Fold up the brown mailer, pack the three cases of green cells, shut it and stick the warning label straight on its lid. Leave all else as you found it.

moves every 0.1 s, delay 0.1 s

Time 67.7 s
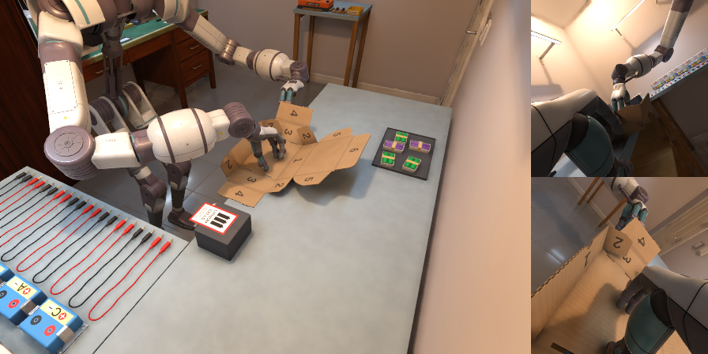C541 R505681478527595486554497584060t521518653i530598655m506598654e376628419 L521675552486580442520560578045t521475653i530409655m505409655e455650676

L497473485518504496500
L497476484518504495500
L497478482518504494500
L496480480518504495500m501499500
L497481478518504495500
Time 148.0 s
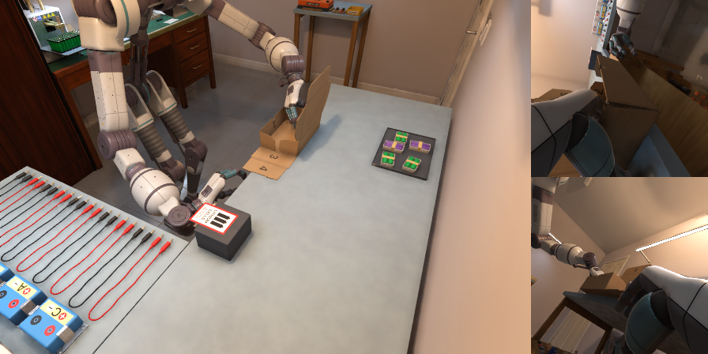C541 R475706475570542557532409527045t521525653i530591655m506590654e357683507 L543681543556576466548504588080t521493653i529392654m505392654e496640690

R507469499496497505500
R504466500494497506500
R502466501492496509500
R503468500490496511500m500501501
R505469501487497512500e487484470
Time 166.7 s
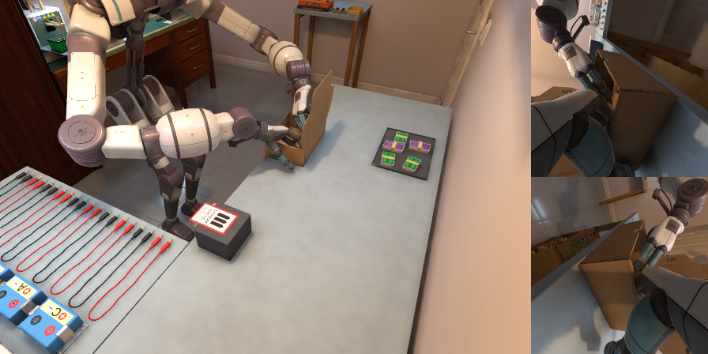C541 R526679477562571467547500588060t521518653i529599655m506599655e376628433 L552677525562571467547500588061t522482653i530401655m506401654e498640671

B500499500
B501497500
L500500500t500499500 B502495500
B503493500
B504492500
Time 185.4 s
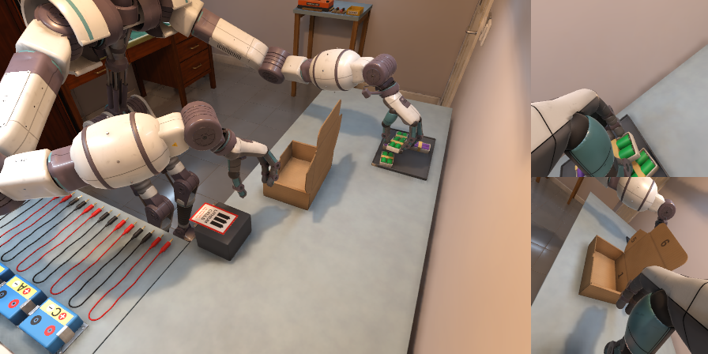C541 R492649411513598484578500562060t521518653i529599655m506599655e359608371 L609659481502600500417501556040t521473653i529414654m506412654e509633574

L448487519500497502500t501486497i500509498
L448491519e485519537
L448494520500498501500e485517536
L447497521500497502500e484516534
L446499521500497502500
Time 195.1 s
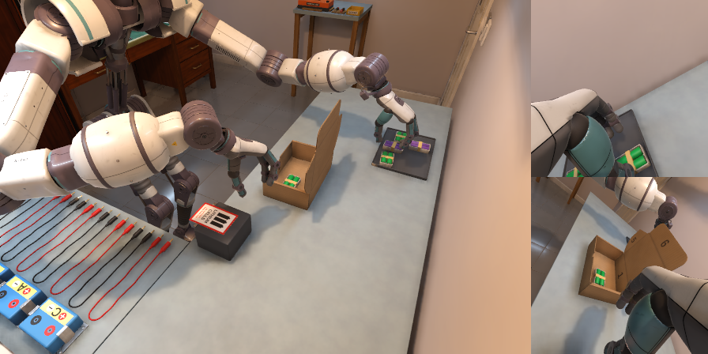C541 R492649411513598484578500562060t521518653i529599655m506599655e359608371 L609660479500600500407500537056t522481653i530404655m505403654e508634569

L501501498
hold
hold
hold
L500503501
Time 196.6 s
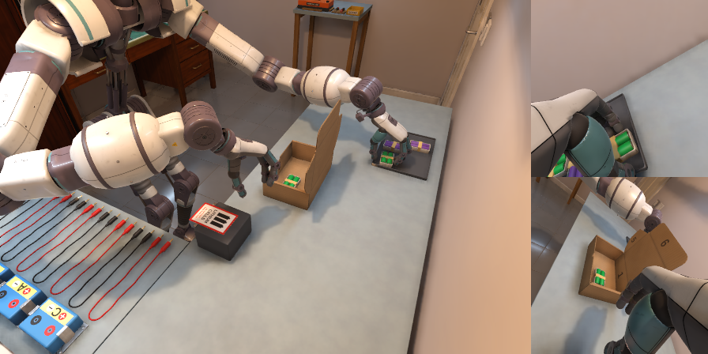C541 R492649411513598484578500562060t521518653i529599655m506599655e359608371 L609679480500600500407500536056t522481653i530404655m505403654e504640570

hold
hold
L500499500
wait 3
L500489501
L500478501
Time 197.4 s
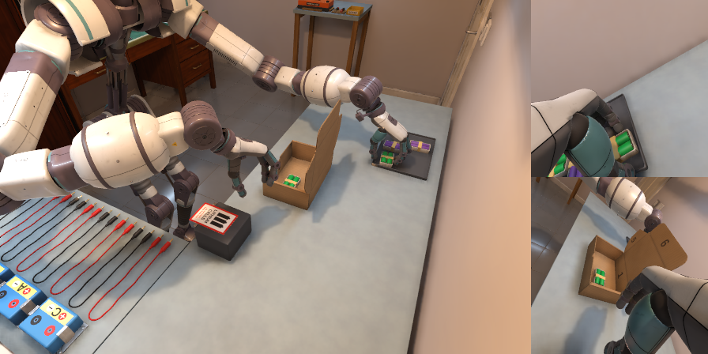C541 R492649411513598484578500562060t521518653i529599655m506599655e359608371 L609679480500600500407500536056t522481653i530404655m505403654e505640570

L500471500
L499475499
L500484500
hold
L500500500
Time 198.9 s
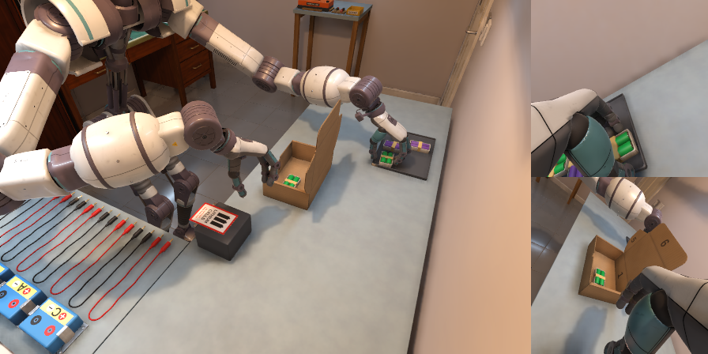C541 R492649411513598484578500562060t521518653i529599655m506599655e359608371 L609679480500600500407500536056t522481653i530404655m505403654e504641570

Lt500498500i500502500m500501500
Lt500495500i500505500m500505500
Lt500492500i500508500m500508500
Lt499490500i500505500m500510500
Lt499497500i500505500m500505500
Lt500501500i500501500m500501500
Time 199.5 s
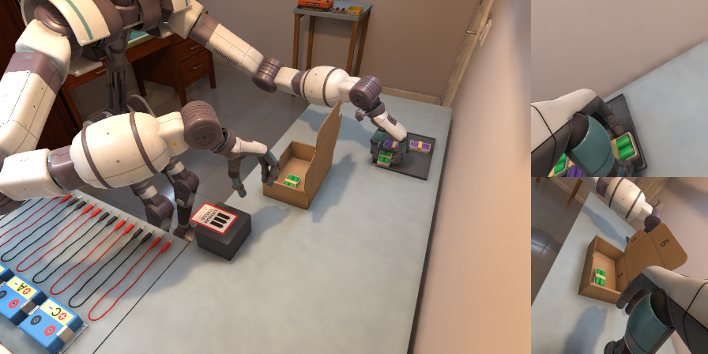C541 R492649411513598484578500562060t521518653i529599655m506599655e359608371 L609678480500600500407500536042t522474653i530411655m505411655e504640570

Lt500497499i500504499m501501499
Lt501490499i500507499m501503499
Lt501484497i500509498m500504499
Lm500504499
Lt501484497i500511498m500507499
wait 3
L500498500
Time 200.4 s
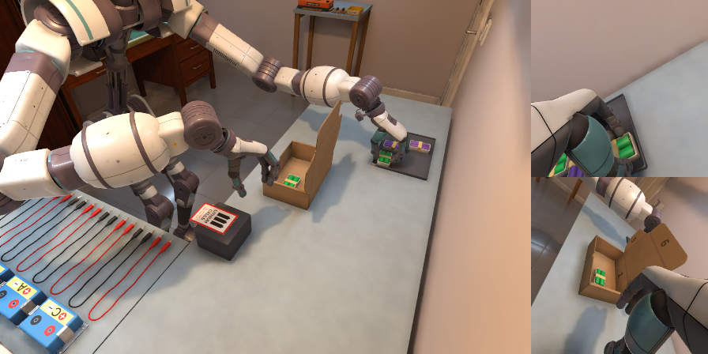C541 R492649411513598484578500562060t521518653i529599655m506599655e359608371 L609678480500600500407500536039t522473653i530414655m506413655e504641570

L500487500t501486497i500509498m500505498
L499474501
L496466502t501487498i500508498
L488468505500501500500e505494512
L473472510
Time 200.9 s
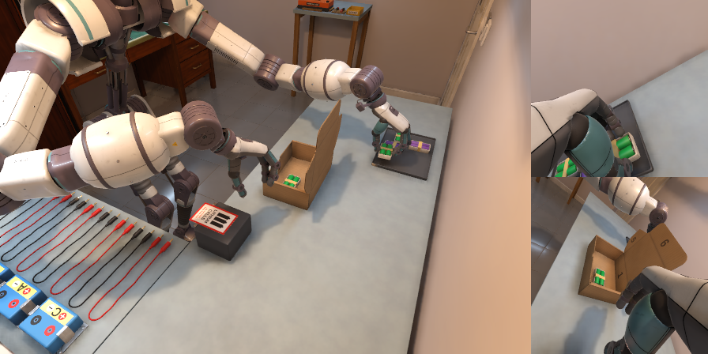C541 R492650411513598484578500562060t521518653i529599655m506599655e359608371 L607667481500600500407500536039t522473653i530414654m506413654e506638573

L460475516500502500500
L451479519500502501500
L449480520500502501500
L448485520500502501500
L447490520500503502500e486512534
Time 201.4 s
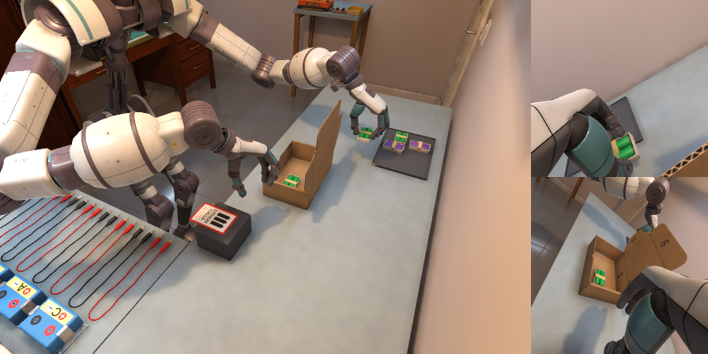C541 R492649411513598484578500562060t521518653i529599655m506599655e359608371 L583656490502600500408502539039t522473653i530414654m506413654e500645590

L446494521e485511534
L446497521501502501500e484511533
L446500519501502501500e482511530
L447500515501503502500e483510525
L452500503e487509513
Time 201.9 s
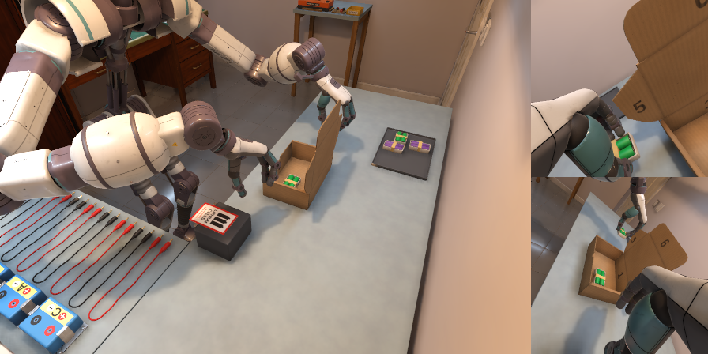C541 R492649411513598484578500562060t521518653i529599655m506599655e359608371 L556654500501600500410501543039t522473653i530414654m506413654e491651606

L457501489500502501500
L464501472
L469501459
L473502451
L475502447501501501500
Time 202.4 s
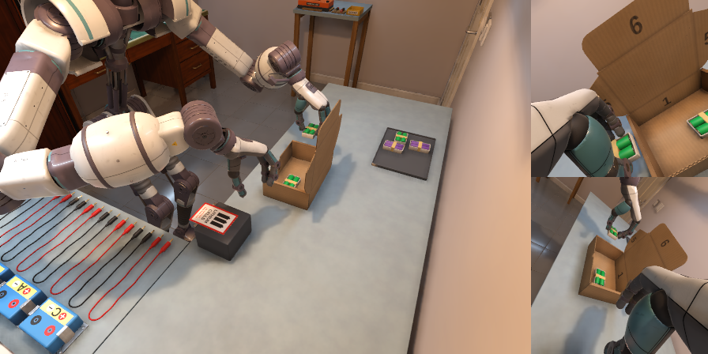C541 R492649411513598484578500562060t521518653i529599655m506599655e359608371 L538655486501600500410501544039t522473653i530414654m506413654e489656595

L478504447
L483505451e502502457
L490505469
L497501488
hold
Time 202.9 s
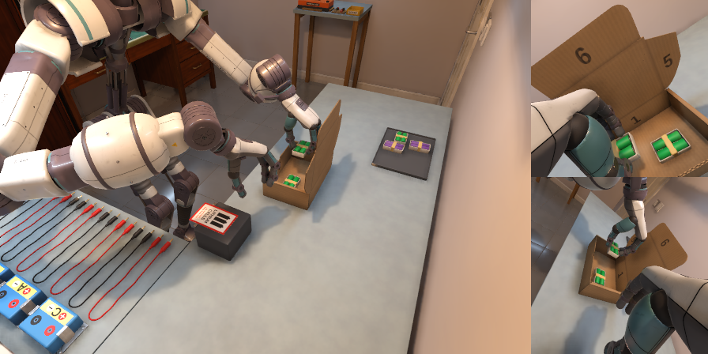C541 R492650411513598484578500562060t521518653i529599655m506599655e359608371 L531657466500600501411500545039t522473653i530414654m506413654e490657578

hold
hold
hold
L500514500
L500529500
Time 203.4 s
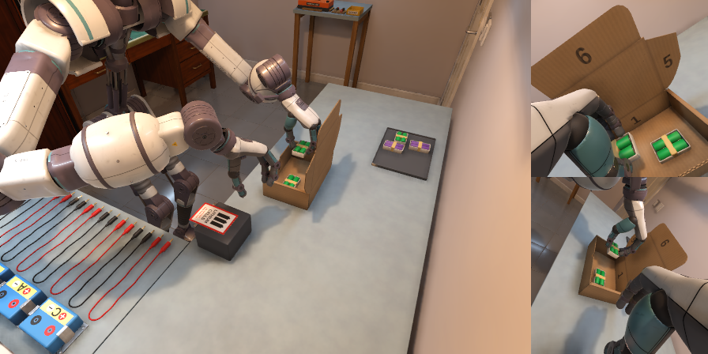C541 R492649411513598484578500562060t521518653i529599655m506599655e359608371 L531658467500600500411500545039t522473653i530414654m506413654e489658578

L499538501
L500534500
L500531500
L500527500
L500521500e495504508
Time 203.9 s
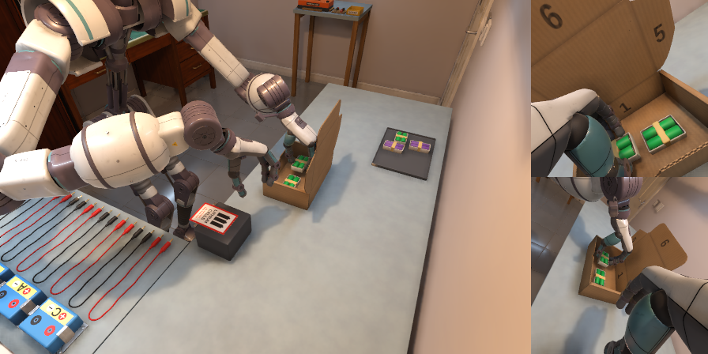C541 R492649411513598484578500562060t521518653i529599655m506599655e359608371 L531676467500600500411500545039t522473653i530414654m506413654e483664583

L499515500
L500508501
hold
hold
Lt502486497i500509498
L500500500
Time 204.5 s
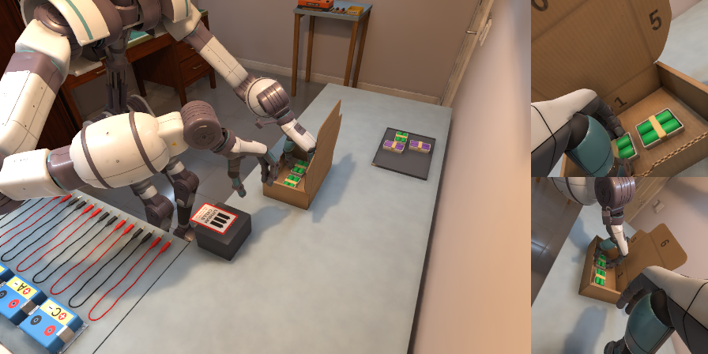C541 R492650411513598484578500562060t521518653i529599655m506599655e359608371 L531679467500600500411500545039t522473653i530414654m506413654e482664584

hold
hold
hold
L500500500
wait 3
Lt501486497i500508498m500504499
Lt500493499i500504499m500502499
Lt500501500i499500500m500501500
Li500499500m500499500
Lt500501500
Li500499500m500499500
Lt500501500i500498500m500498500
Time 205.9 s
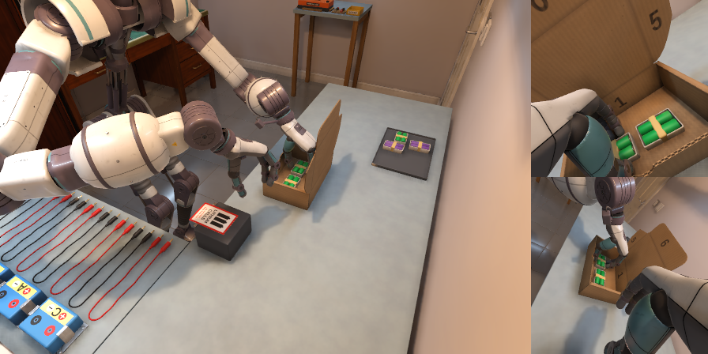C541 R492649411513598484578500562060t521518653i529599655m506599655e359608371 L531679467500600500411500545043t522475653i530412654m506411654e482664584

Lt500505500i500494500m500494500
Lt500506500i500493500m500494500
Lt500504500i500495500
Lt499501500
hold
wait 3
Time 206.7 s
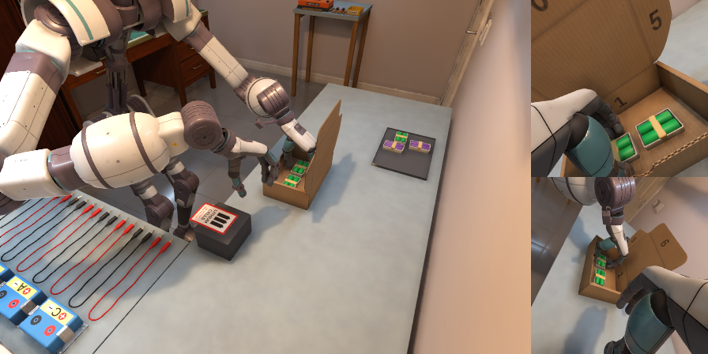C541 R492649411513598484578500562060t521518653i529599655m506599655e359608371 L531679467500600500411500545054t521480653i530405654m506405654e482664584

L500489500
L500473500
L500459501
L500455502500501500500
L504461513
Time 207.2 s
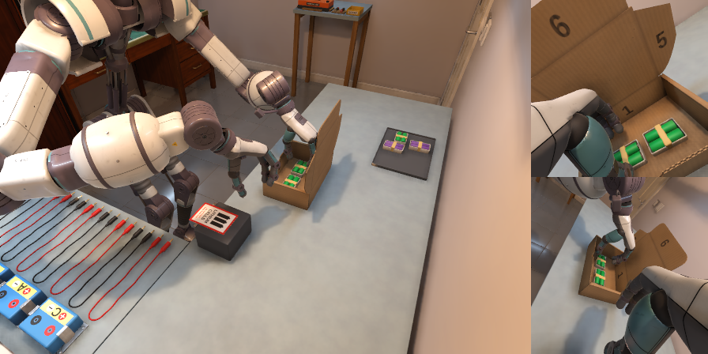C541 R492649411513598484578500562060t521518653i529599655m506599655e359608371 L531665467500600500411500545054t521480653i530405654m506405654e486661581

L508473529e511489520
L515486544e506491537
L521493550e502492544
L525497551500499500500e499492545
L527498549e498491544
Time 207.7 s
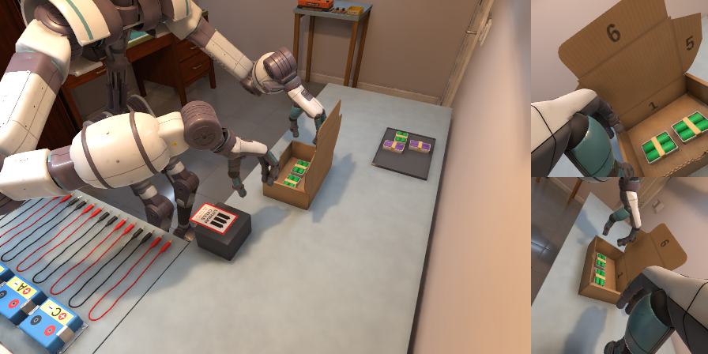C541 R492649411513598484578500562060t521518653i529599655m506599655e359608371 L539657488501600500411501545054t521480653i530405654m506405654e489656598

L530499544e499489538
L534498537
L541499528
L547498519
L553497512500499500500
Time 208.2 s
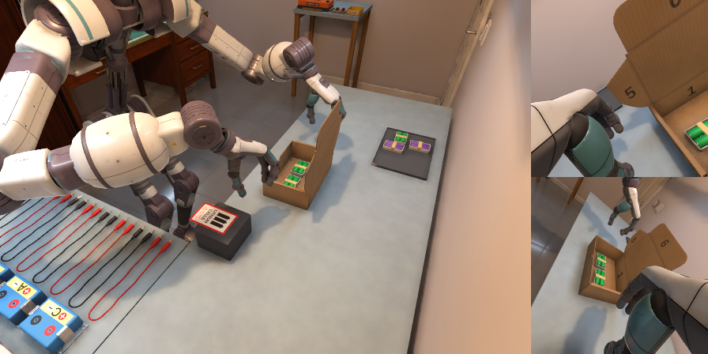C541 R492649411513598484578500562060t521518653i529599655m506599655e359608371 L558656505500600500411500545054t521480653i530405654m506405654e491650611

L555497508
L556497507
L556497507
L556498506
L556498506500499499500
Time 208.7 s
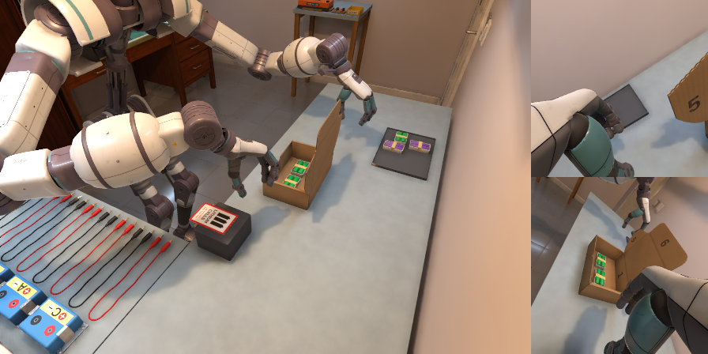C541 R492649411513598484578500562060t521518653i529599655m506599655e359608371 L586654509499600500410499544054t521480653i530405654m506405654e499643605

L555500506
L556502506
L555506506
L555509506
L555512506
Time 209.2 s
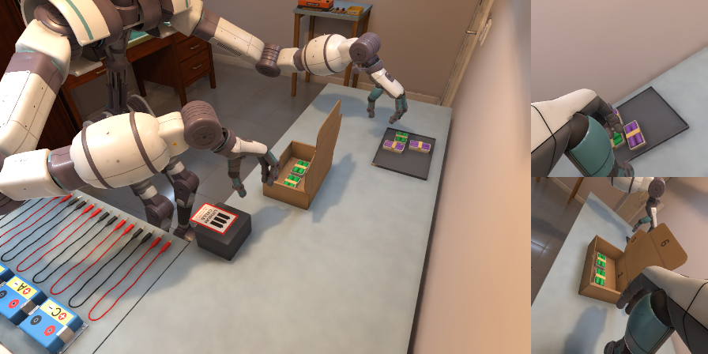C541 R492649411513598484578500562060t521518653i529599655m506599655e359608371 L615656512499600500410499544054t521480653i530405654m506405654e508634594

L555513505
L541510504
L520504501
hold
hold
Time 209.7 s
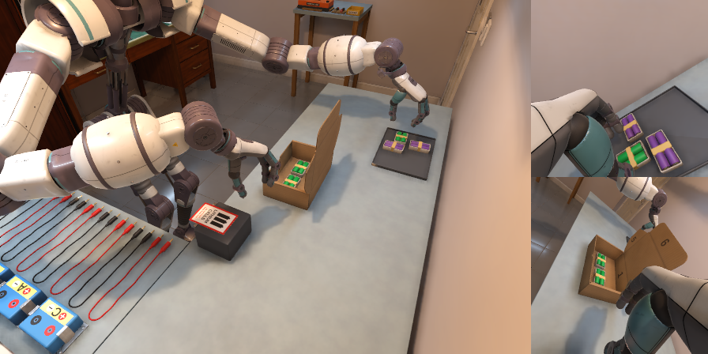C541 R492650411513598484578500562060t521518653i529599655m506599655e359608371 L631660514499600500410499544054t521480653i530405654m506405654e513626584

L499503500500499499500t500499500
L500518500t500497500i500501500
L499532500500498500500t501494500i500503500m500502500e495510501
L499537500t500499500i500501500m500501500
L500531500
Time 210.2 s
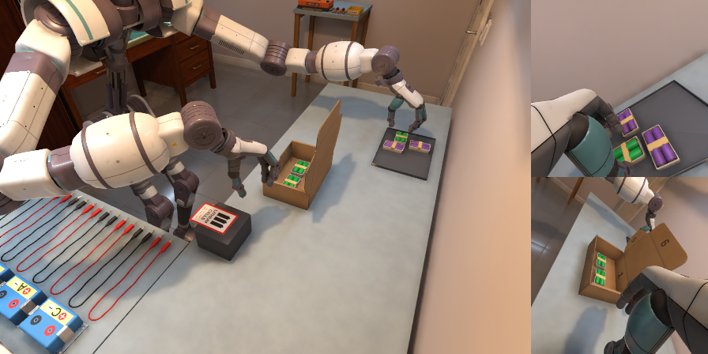C541 R492650411513598484578500562060t521518653i529599655m506599655e359608371 L631670514500600500409500542049t522476653i530407654m506406654e511630584

L499527500
L499521500
L500512500
hold
L499511501m500498502
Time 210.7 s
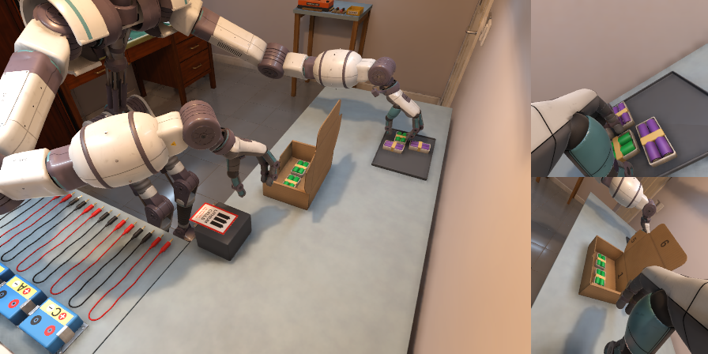C541 R491649411513598484578500562060t521518653i529599655m506599655e359608371 L631676514502600499409502542050t521478653i530406654m506407653e510632583

Lm500498503
L499509501
L499500501m500497504
L499489501
L500479500
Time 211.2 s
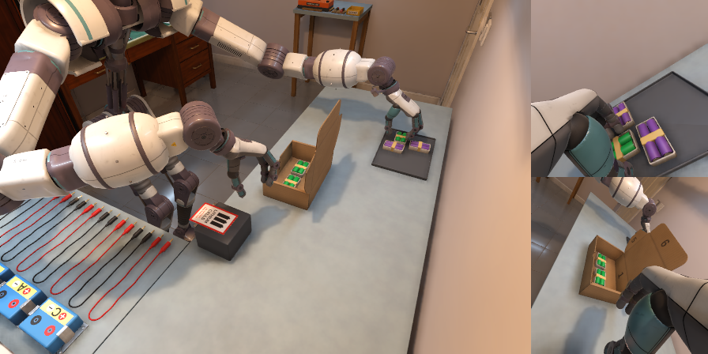C541 R492650411513598484578500562060t521518653i529599655m506599655e359609371 L631675514501600500409501542051t521478653i530406654m506405656e510632584

L501473500
L500481500m500501498
hold
hold
hold
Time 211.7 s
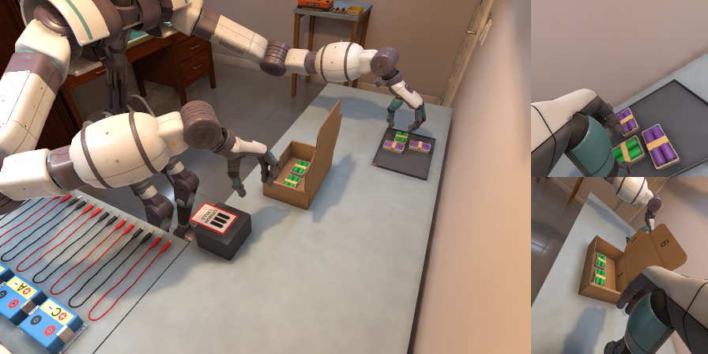C541 R492649411513598484578500562060t521518653i529599655m506599655e359608371 L631667514500600500409500542051t521478653i530406654m506406654e511629584

hold
hold
L501507502t500502500i500498500m500498500
L503516504500499500500
L503522503
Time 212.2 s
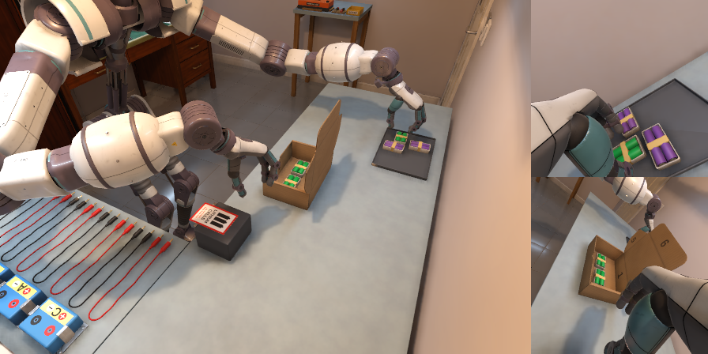C541 R492649411513598484578500562060t521518653i529599655m506599655e359608371 L631670515500600500409500541053t521479653i530405654m506404654e511630584

L501521501
L500517500
L500514501
L500509501
hold
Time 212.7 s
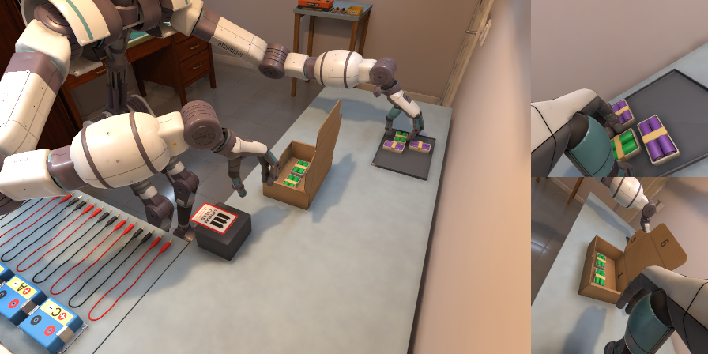C541 R492649411513598484578500562060t521518653i529599655m506599655e359608371 L632677515500600499409500541055t521479653i530404654m506404654e510632583

hold
hold
Lt500498500i500501500m500502500
Lt500495500i500505500m500505500
Lt500495500i500508500m500508500
Lt500496500i500510500m500501500
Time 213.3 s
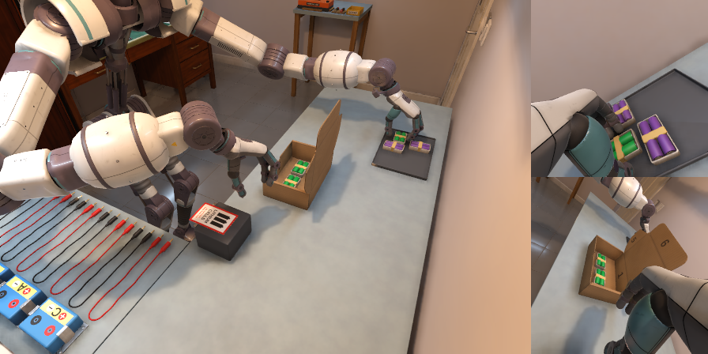C541 R492650411513598484578500562060t521518653i529599655m506599655e359609371 L632678515501600499409501541050t521477653i530407654m506407654e510632583

Lt500496500i500504500m500497500
Li500504500m500496500
Li500501500m500503500
Lt501492498i500506499m500507499
Lt501486497i500509498m500508499
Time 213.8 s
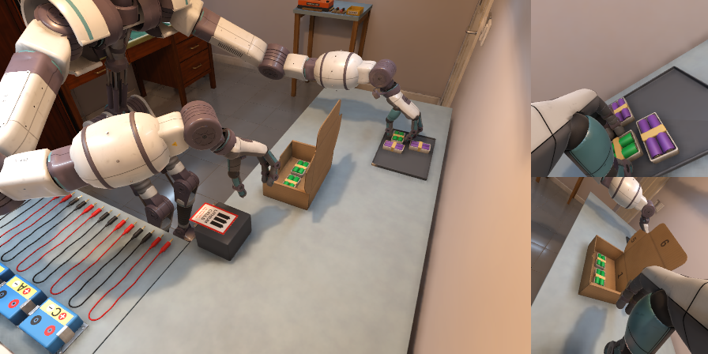C541 R492649411513598484578500562060t521518653i529599655m506599655e359608371 L632679515500600500409500541043t521474653i530412655m506408654e510632583

Lt501485497i500510498m500506499
Lt501485497i500512497m500506499
hold
hold
Lt502484497
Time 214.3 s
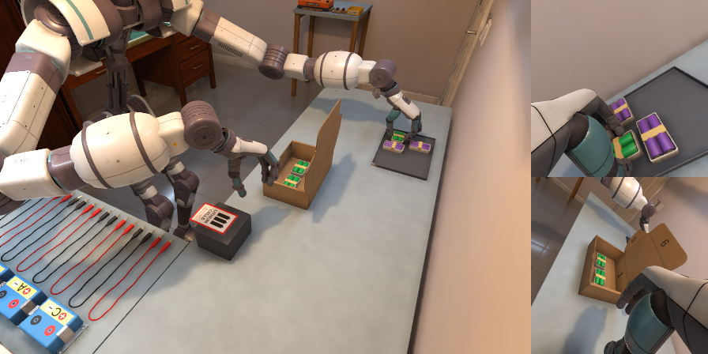C541 R492649411513598484578500562060t521518653i529599655m506599655e359608371 L632679515500600500409500541039t521472653i530414654m505412654e510632583

hold
hold
L500498500
L500487500
L499475500
L496468500
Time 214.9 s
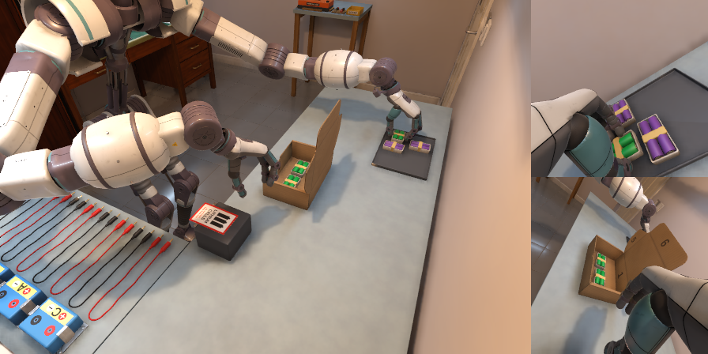C541 R492649411513598484578500562060t521518653i529599655m506599655e359608371 L632674515500600500409500541039t521472653i530414654m505412654e510631584

L490470499e502495512
L475474496
L460479494500501500500
L450483494
L447483493500501501500
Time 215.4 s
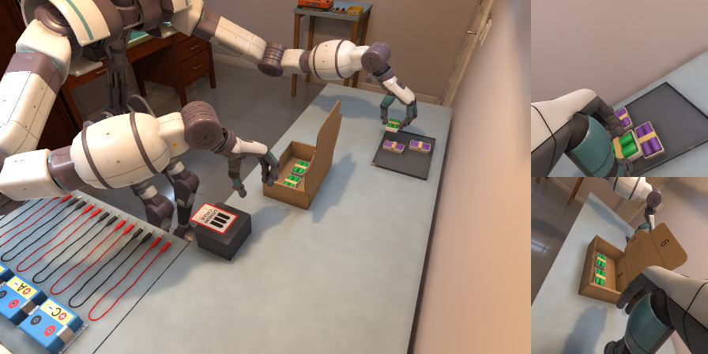C541 R492650411513598484578500562060t521518653i529599655m506599655e359609371 L617661513501600500409501541039t521472653i530414654m505412654e507635594

L446484493
L446487492500501501500
L446490493
L446494492500501502500
L445497493500501502500
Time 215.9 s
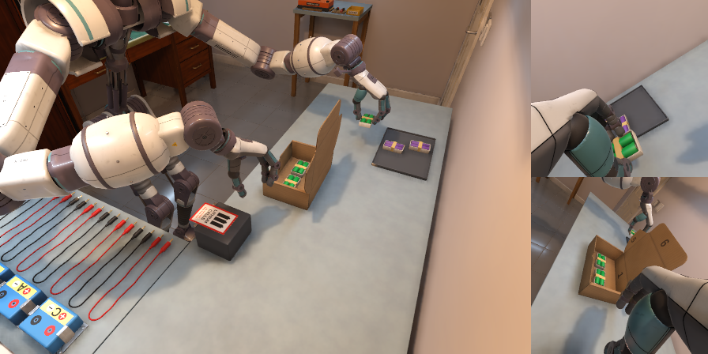C541 R492649411513598484578500562060t521518653i529599655m506599655e359608371 L590655509501600500409501542039t521472653i530414654m505412654e499643605

L445499493
L444500493501501501500e487510513
L445500492
L446500490500502501500
L447500488
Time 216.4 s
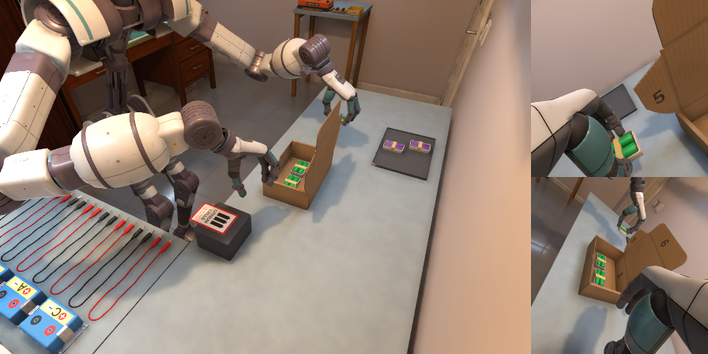C541 R492649411513598484578500562060t521518653i529599655m506599655e359608371 L562654506501600500410501544039t521472653i530414654m505412654e492649611

L452500482
L458500474
L465502463
L470502456
L473501452501501501500e505507457
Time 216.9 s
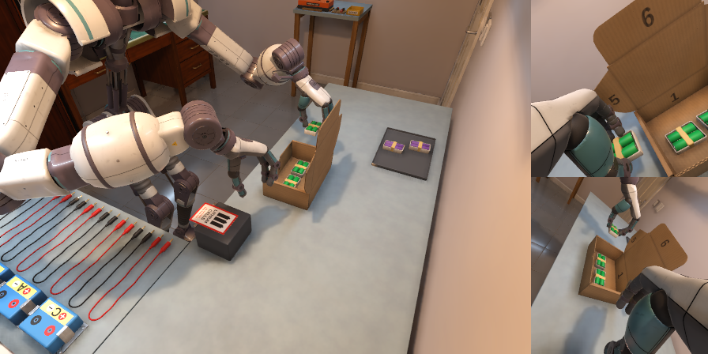C541 R492649411513598484578500562060t521518653i529599655m506599655e359608371 L541655491501600500410501545039t522472653i530414654m505412654e489655601

L475501450e505505455
L476501450e503504455
L477502451
L480503451
L483505454
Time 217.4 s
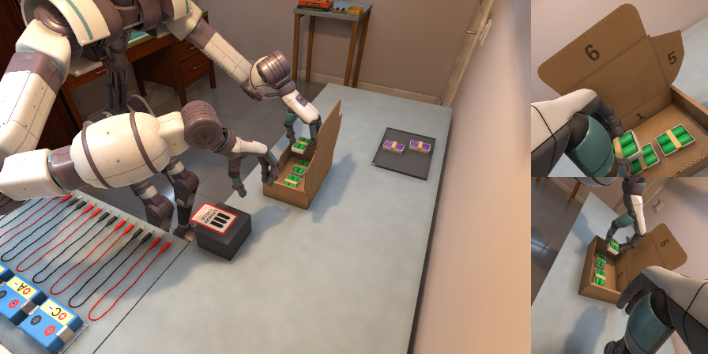C541 R492649411513598484578500562060t521518653i529599655m506599655e359608371 L529656466500600501411500545039t522472653i530414654m505412654e490657577

L490503470
hold
L500499500
hold
hold
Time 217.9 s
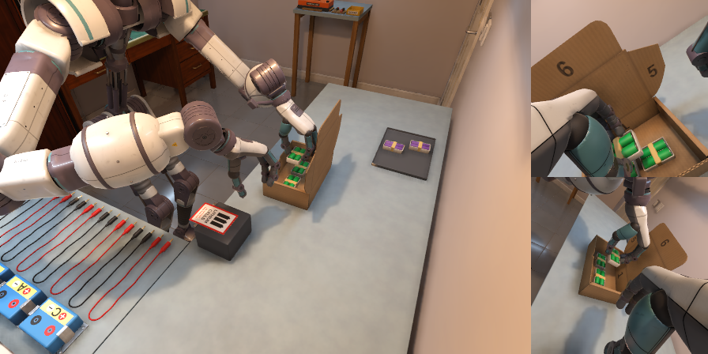C541 R492649411513598484578500562060t521518653i529599655m506599655e359608371 L526657458500600501411500545039t522472653i530414654m505412654e489658570

hold
L500516500
L500531500
L499538501e489511513
L500531501499500500500e492508512
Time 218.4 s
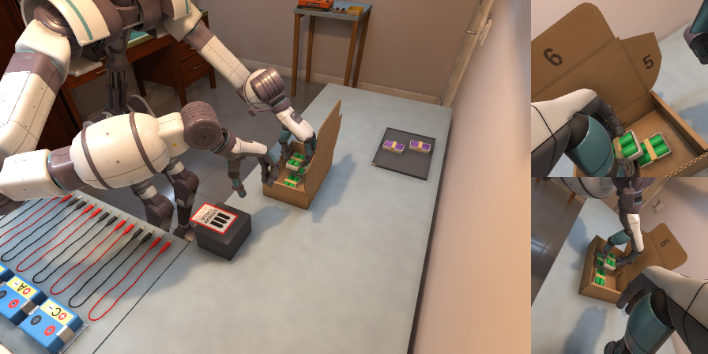C541 R492650411513598484578500562060t521518653i529599655m506599655e359609371 L526667458500600501411500545039t522472653i530414654m505412654e486661573

L500524500
L500517500
L500508500
hold
hold
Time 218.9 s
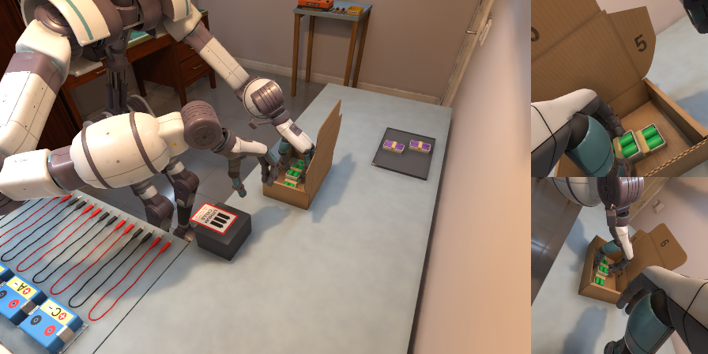C541 R492649411513598484578500562060t521518653i529599655m506599655e359608371 L526674458500600500411500545039t522473653i530414654m506413654e484663576

Rt500498500i500501500m500502500 Lt501488498i499508498m501503499
Rt500497500i500503500m500503500 Lt500496500i500503500m500501500
Lt500501500i500499500m500499500
hold
Li500499500m500499500
Lt500501500i500499500m500499500
Lt500503500i500497500m500497500
Lt500507500i500492500m500493500
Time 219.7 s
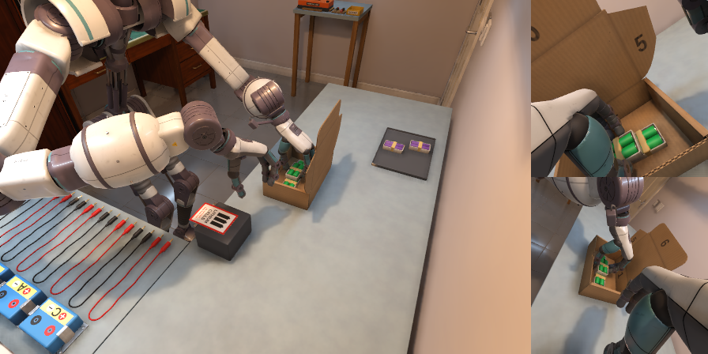C541 R492650411513598484578500562066t521515653i529601655m506601655e359609371 L526674458500600500411500545043t521475653i530411655m506411654e484663576

Lt500509500i500489500m500490500
Lt500508500i500490500m500491500
Lm500494500
hold
hold
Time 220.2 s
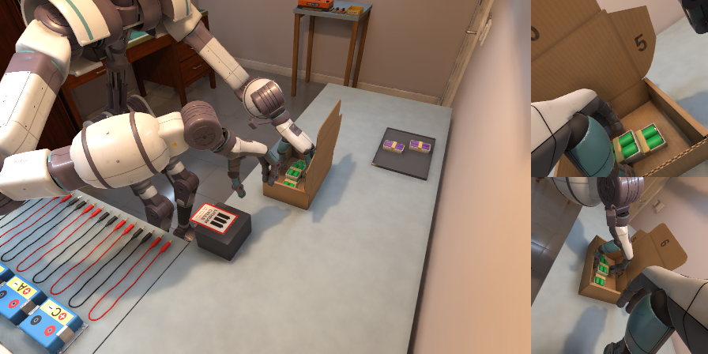C541 R492649411513598484578500562066t521515653i529601655m506601655e359609371 L526674458500600500411500545064t521484653i530399654m506399654e484663576

L500500500t500502500
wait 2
Lt500502500
hold
L499497500500501500500
R503497502501497499500 L498481501500506500500t500503500
R507494504501493498500 L497463502500513500500
R509493505501491498500 L498455504500517500500t500501500
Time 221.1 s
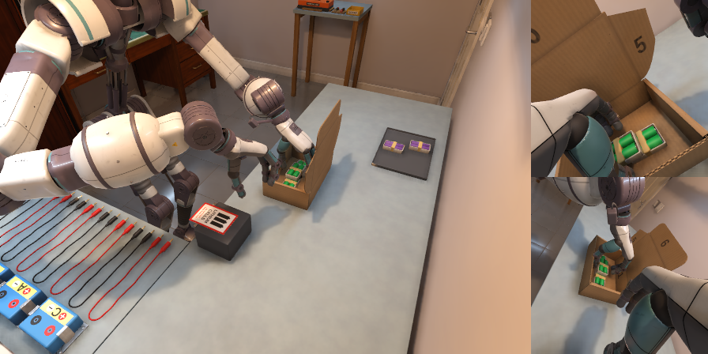C541 R493649411514598485576499565066t521515653i529601655m506601655e360609371 L526670459500600500413500550067t521486653i530399654m506399654e487660576

R509494505501491498500 L498460506500518500500t500499500
R508494504501491498500 L500469510500518500500
R508493503501490498500 L502477514500519500500
R508493504501491498500 L503482517500520501500t500499500
R509493505501491498500 L503484517500521501500e513484525
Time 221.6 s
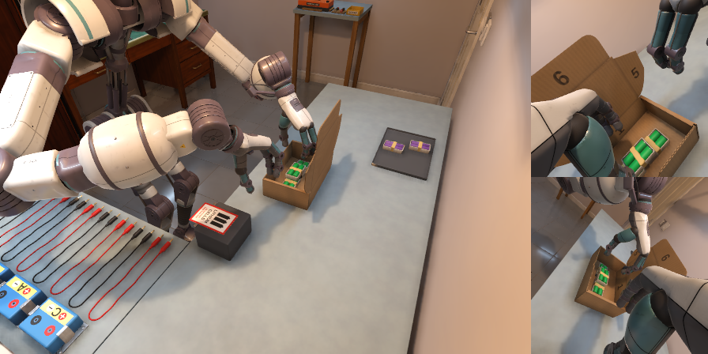C541 R497645414520597489564495577066t521515653i529601655m506601655e366610372 L526653463501600500434500575067t521486653i530399654m506399654e495653584

R509493504501491498500 L503484517500521501500
R508493504501491498500 L504483517500520501500
R508494504501491498500 L504484517500520501500
R508494504502491498500 L503484517499520501500
R509494504502491498500 L504484516499520500500
